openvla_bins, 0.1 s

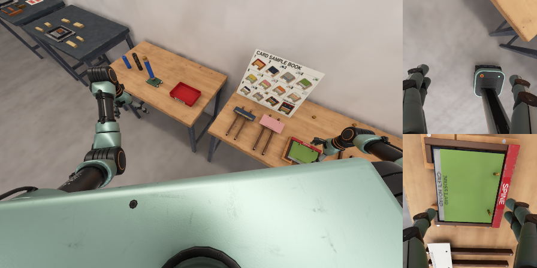R 630 108 753, 1 42 91, 43 -82 37, 114, tips 0 -66 146, 12 66 147, -12 66 147. L -365 -110 709, 0 44 90, 99 -11 5, 126, tips 0 75 145, 12 -74 147, -12 -74 147. Base. Camera 1660, 0 -44 -90

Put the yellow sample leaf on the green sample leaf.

137 134 126 127 125 121 225 128 131 128 128 126 128 128 126 128 128 128 128 128 128 128 255 128 128 128 128 128 128 128 128 128 128 128 128
